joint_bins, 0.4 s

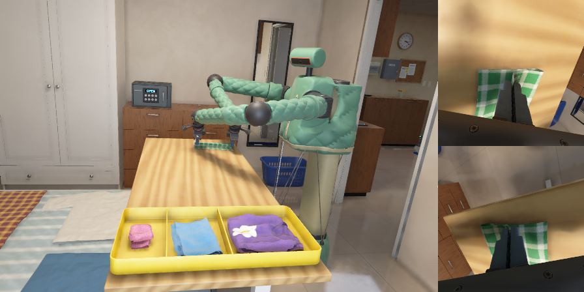R joints 98 12 -111 117 -83 97 -72, 530 42 31, -5 -48 -87, 8 87 -49, 2. L joints 91 38 -103 104 104 -54 -127, 750 18 33, -5 -48 -88, -8 -87 48, 2. Torso joints 622. Base. Camera 916 1843 546, -16 -95 -28, -99 15 7

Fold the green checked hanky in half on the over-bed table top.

126 125 127 124 126 127 127 7 126 128 128 127 126 129 128 7 128 128 128 128
